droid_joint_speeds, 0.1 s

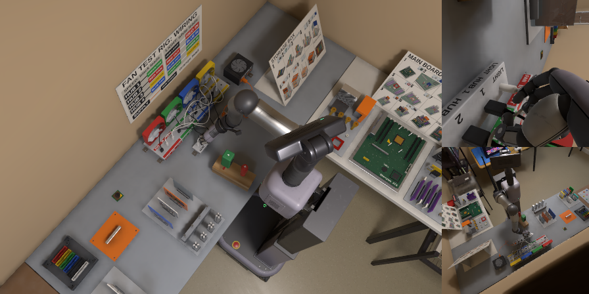R joints 114 -7 -7 109 -56 53 -37, 484 -73 854, 57 0 -82, 0 100 0, 9, tips 15 24 91, 15 54 92, 5 37 63, -9 34 56. Torso joints 830. Base. Camera 73 456 2443, 19 -31 -93, -79 -61 5

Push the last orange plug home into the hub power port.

[0.78, 0.08, -0.13, 0.59, -0.67, -0.11, 0.60, 0.83, 0.001, -0.028, -0.004, -0.005, 0.032, 0.000, 0.002, -0.004, -0.013, 0.000, 0.000, 0.000, 0.000, 0.000, 0.000, 0.00]
